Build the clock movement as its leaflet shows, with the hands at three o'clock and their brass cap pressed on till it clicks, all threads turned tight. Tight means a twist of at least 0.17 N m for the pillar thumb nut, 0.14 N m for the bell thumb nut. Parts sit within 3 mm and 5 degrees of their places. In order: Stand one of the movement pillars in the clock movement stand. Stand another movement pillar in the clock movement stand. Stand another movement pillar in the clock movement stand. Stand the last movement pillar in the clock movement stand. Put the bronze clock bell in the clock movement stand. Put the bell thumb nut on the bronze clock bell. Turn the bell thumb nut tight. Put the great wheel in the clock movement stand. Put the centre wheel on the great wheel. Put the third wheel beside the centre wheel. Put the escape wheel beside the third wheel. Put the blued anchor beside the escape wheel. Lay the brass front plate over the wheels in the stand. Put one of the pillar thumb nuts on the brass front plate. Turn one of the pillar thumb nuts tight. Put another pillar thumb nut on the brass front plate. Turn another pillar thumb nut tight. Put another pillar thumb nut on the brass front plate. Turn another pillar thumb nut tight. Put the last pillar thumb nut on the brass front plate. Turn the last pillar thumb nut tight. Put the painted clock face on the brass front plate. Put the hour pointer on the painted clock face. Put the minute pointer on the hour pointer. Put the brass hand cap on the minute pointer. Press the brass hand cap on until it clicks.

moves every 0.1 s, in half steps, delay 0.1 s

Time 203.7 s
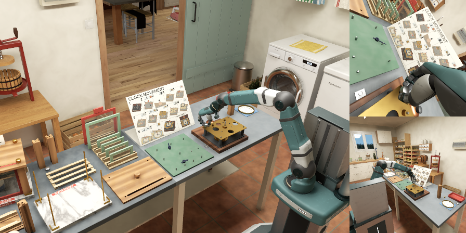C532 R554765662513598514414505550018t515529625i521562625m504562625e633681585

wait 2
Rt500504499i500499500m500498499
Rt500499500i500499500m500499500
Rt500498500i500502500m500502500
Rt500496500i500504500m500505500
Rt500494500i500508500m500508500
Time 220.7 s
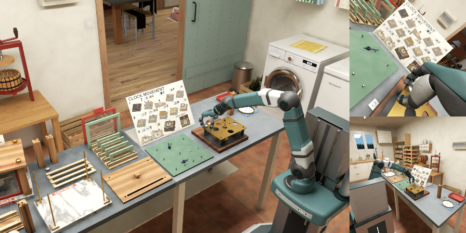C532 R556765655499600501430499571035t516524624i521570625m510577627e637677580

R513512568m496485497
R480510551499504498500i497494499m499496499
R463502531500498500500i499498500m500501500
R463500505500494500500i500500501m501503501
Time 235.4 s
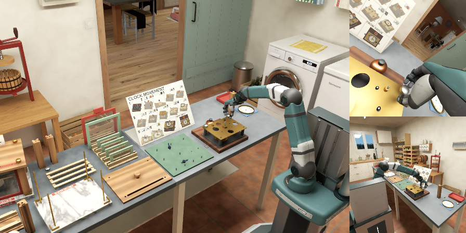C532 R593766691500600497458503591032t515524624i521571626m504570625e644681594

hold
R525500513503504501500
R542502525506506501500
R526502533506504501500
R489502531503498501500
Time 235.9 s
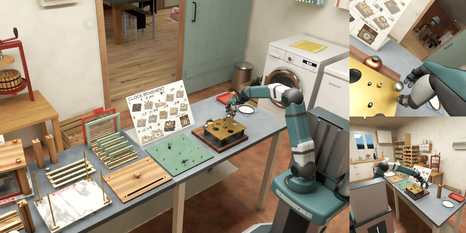C532 R598766695500600499460500592032t515524624i521571626m504570625e645681594

R465500516500494500500
R458498494500492500500
R454498480500490500500t502501500
R448500474500490500500t508502500
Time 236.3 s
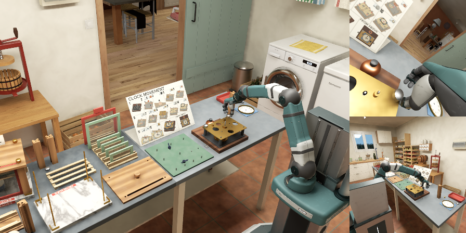C532 R592766697500600500457500590035t505520624i521571626m504570625e643683597

R463500465501494502500t514507501
R485500455501496502500t516515500
R513500451t505508500
R525498458t500501500
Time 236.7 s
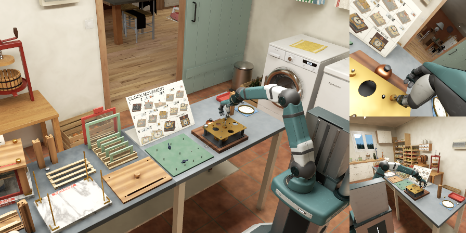C532 R587766689500600500452500588031t517524624i521571626m504570625e642682594

R535500484500506500500t498499500
R549500509498510501500t497498500
R562500522497512499500
R568500528497514499500m499489498
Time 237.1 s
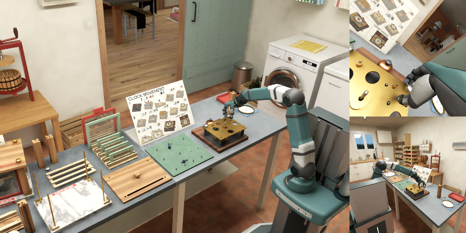C532 R593766687500600501456499590037t516524624i522572626m505581627e645679589

R544500536i498493499m500488497
R511500543i497487498m500496499
R483500547i499495499m500501500
R471500540500498500500i500499500
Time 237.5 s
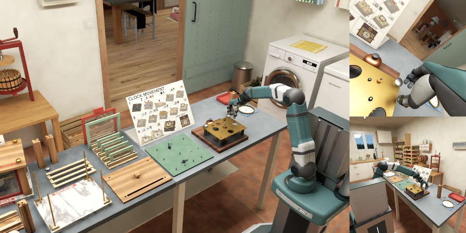C532 R599766694500600500461500592030t515523624i521569625m504568624e647680593

R465500516503494501500i500501501
R457500492503492501500
R451500479500490500500i500501500
R449500476500490500500t508501501
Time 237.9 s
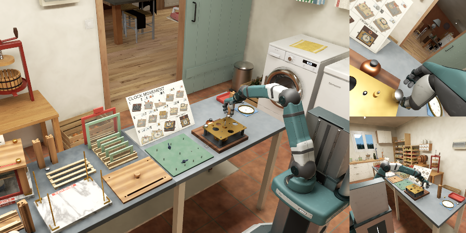C532 R592766697500600500457500590034t505521624i521570626m504570625e643683597

R464500464t515506501
R486500452501496502500t519515500
R512500452t507509499
R525498458t500502500
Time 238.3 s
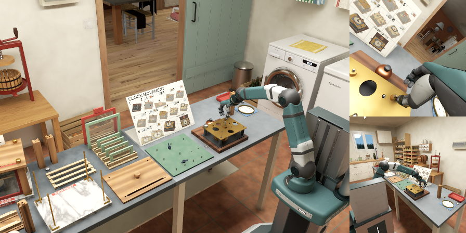C532 R587766689500600500452500588031t517524624i521570625m504570625e642682594

R535500484500506500500t498499500
R547500510498510501500t497498500
R562502526497514499500
R569504529497514499500m498489498
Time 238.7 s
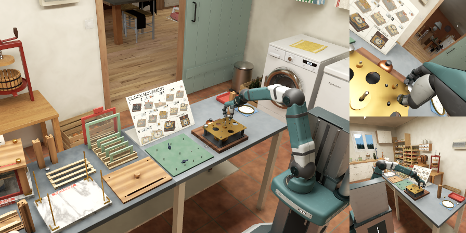C532 R593766687500600501456499590037t516524624i521571625m505581627e645679589

R546504535i498494499m499488497
R511502543i498488499m500496500
R483500547m500501500
R471500540500498500500i500499500m500502501
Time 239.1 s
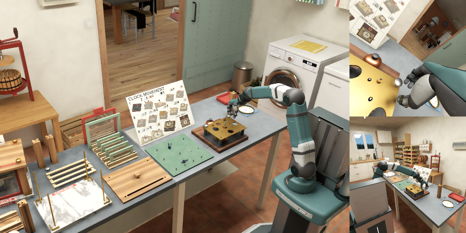C532 R599766694500600500460500592031t515523624i521570625m504568625e647680593

R464500514500494500500
R457500492500492500500i500502500
R452500481501490502500
R450500475501490502500t508501501
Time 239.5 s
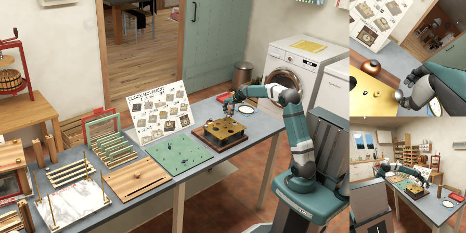C532 R592766697501600499457501590034t505521623i521570625m504570625e643683597

R464500464t515505501
R484500453501496502500t519514501
R512502452t509509500
R525498458t501502500
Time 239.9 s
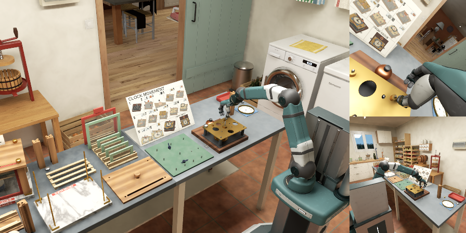C532 R587766689500600500452500588032t517524624i521571625m504570625e642682594

R537498483500506500500t498499500
R547500510500510500500
R563502524497512499500
R568504528497514499500t499499500m499489498
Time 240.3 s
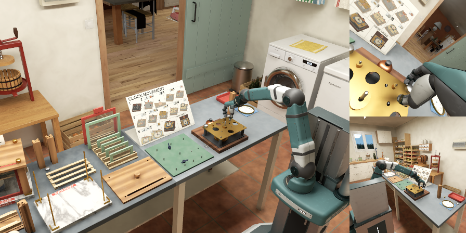C532 R593766687500600501456499590037t516524624i521572625m505581627e645678589

R544504536i499493499m500488497
R511504543i499488499m500496499
R483502547m500501500
R473500539500498500500i500499500
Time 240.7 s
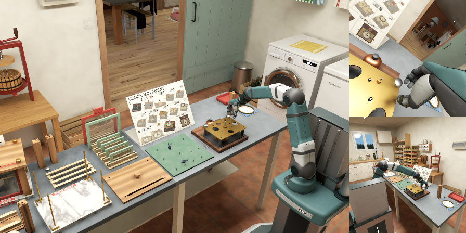C532 R599766694500600500460500592030t515523624i521570625m504568625e647680593

R465498516500494500500i500501500
R457500492500492500500
R452500481500490500500
R449500476501490502500t508502500
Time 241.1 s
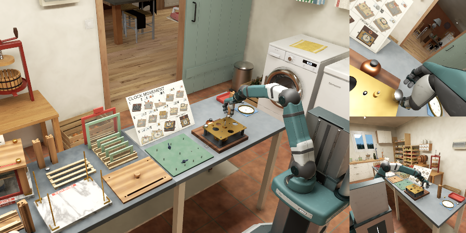C532 R592766697501600500457501590034t505521623i521570625m504570625e643683597

R464500464501494502500
R486500452501496502500t519514501
R512502452t508509500
R521498458t501502500
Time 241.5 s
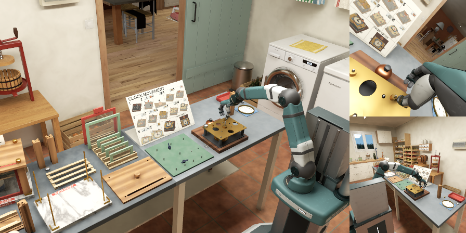C532 R587766689500600500452500588031t517523624i521570625m504570625e642682594

R513500472t498499500
Rt497498500
R502500499
hold
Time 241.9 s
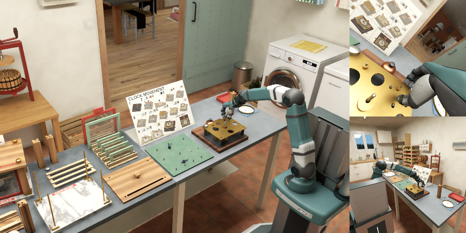C532 R589766684500600500452500588032t516524624i521570625m504571625e645679589

R507500503500502500500
R523500509500506500500
R544500519500510500500
R562502526500512500500m499497499
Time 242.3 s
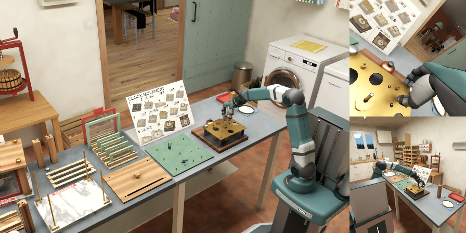C532 R590766685500600501454499589034t516523624i521570625m506575626e645679589

R570504531499514498500m498490498
R546504535m499487497
R514504543i498489499m499496499
R483500547m500501500
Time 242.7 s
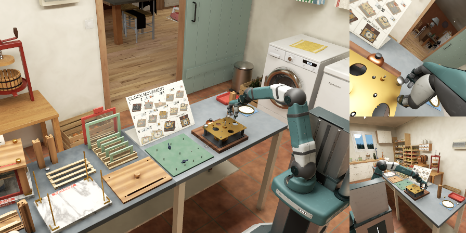C532 R600766692500600500460500592032t515523624i521572625m504568624e647679591

R471500540500498500500i500499500
R465498516500496500500i500501500m500502501
R459500491501492502500
R451500479501492502500
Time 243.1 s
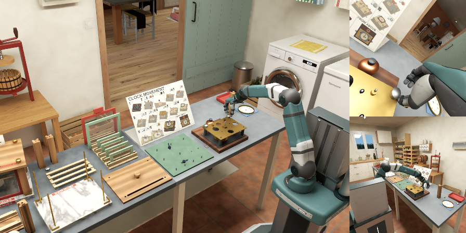C532 R594766698501600499458501591032t512522624i521570625m504570625e644683597

R449500476501490502500
R463500465500492500500t514505501
R486500452t518514501
R514500448t509510499
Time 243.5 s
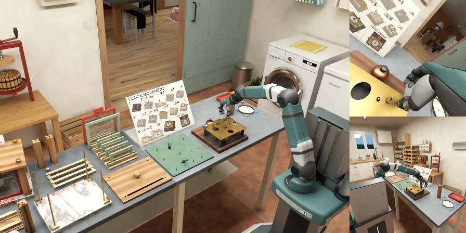C532 R586766691501600500453500588035t513520624i521570625m504570625e642683596

R527498454t501502500
R537500481500504500500t498499500
R549500509500510500500
R563502524497514499500
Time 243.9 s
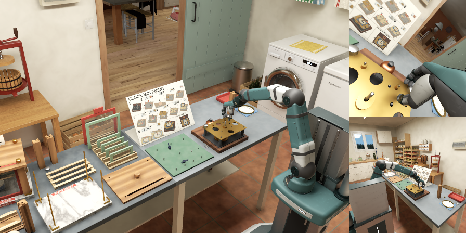C532 R591766685500600501454499589034t516524624i521570625m506577627e645678589

R571504528497514499500m498488498
R548504538m499484496
R518504550i497486499m500492498
R484502553i499492499m500499500
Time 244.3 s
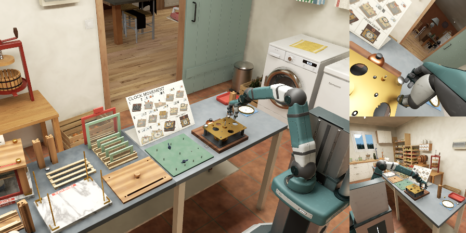C532 R600766691500600500460500592032t516523624i521573625m504568624e647679590

R470502541500498500500i500498500m500503501
R464498514501496502500i500501500
R459498491501492502500
R452500481500490500500
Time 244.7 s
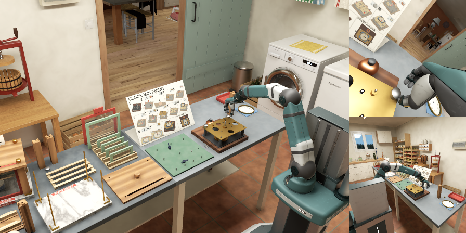C532 R594766698500600500459500591032t511522624i521569625m504570625e644683597

R449500476500490500500
R463500462t514503501
R484500446501496502500t522507502
R507510445t522511501
